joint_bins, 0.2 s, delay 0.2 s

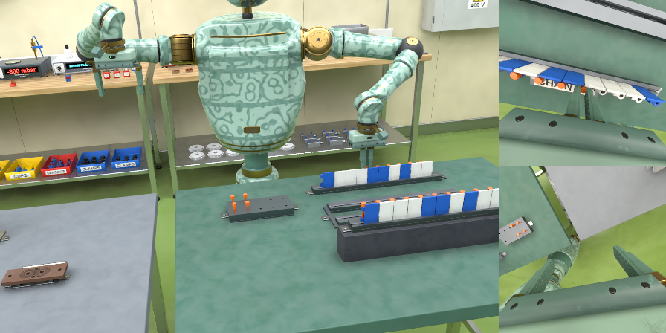R joints 107 71 -77 110 -136 148 162, 382 -371 1239, 0 0 -100, 0 -100 0, 110. L joints 28 87 -58 128 86 -78 79, 279 385 926, 1 1 -100, 19 -98 0, 10. Torso joints 413. Camera 1748 114 1590, -91 -7 -41, -6 100 -6

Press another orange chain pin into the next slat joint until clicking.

128 127 128 127 128 128 128 255 128 127 128 127 129 127 128 57 128
